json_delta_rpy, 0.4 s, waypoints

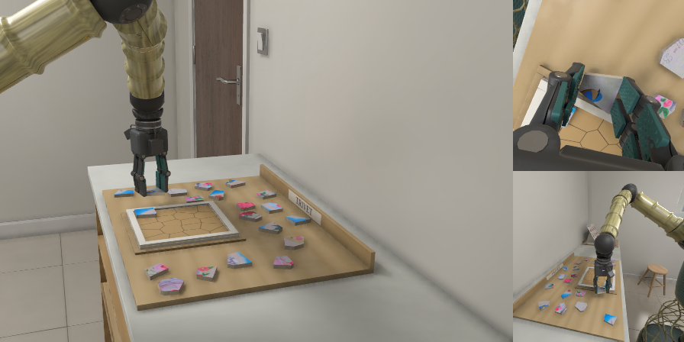R 615 72 872, 1 0 -100, 97 23 1, 45. Camera 365 -1326 1342, 34 89 -29, 94 -35 2

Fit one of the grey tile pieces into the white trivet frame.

{"arm": {"position": {"x": 81.8, "y": -122.4, "z": -4.5}, "rotation": {"roll": -0.1, "pitch": 0.3, "yaw": -11.2}, "grip": 0.37}}
